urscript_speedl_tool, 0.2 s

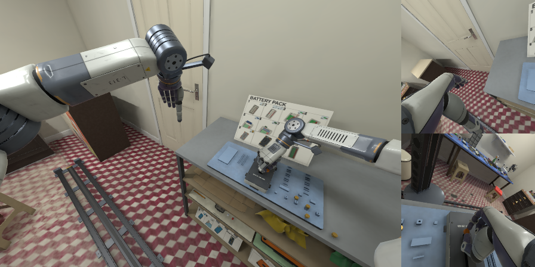R 296 492 395, 0 100 0, -93 0 -37, 3, tips 18 33 106, 19 58 108, 7 44 65, -10 42 58, -22 41 53. L -83 218 446, 0 100 0, 23 0 -97, 96, tips 15 12 123, 21 -106 124, 4 -106 125, -13 -107 122, -28 -104 102. Base. Camera 560, 0 58 81, 100 0 0

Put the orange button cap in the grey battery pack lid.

speedl(in_tool([-0.035, -0.064, 0.003, 0.00, 0.04, 1.45]), a=5) # right
rq_move(255) # right
set_thumb([0.000, 0.005, 0.000]) # right
set_index([0.000, 0.000, 0.000]) # right
set_middle([0.000, 0.000, 0.000]) # right
set_ring([0.000, 0.000, 0.000]) # right
set_little([0.000, 0.000, 0.000]) # right
speedl(in_tool([0.000, 0.000, 0.000, 0.00, 0.00, 0.00]), a=5) # left
rq_move(0) # left
set_thumb([0.000, 0.000, 0.000]) # left
set_index([0.000, 0.000, 0.000]) # left
set_middle([0.000, 0.000, 0.000]) # left
set_ring([0.000, 0.000, 0.000]) # left
set_little([0.000, 0.000, 0.000]) # left
set_base([0.000, 0.000, 0.00])
